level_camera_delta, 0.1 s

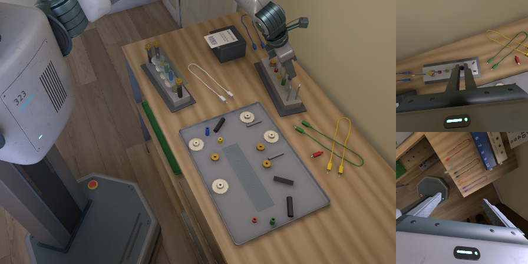R -312 562 39, 0 100 0, -26 0 -97, 128. L 297 875 895, 41 91 10, 24 0 -97, 13. Base. Camera 1789, -2 80 59, 100 2 0

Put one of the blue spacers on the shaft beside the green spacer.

R500500500 L500502500500500500487 B500500500
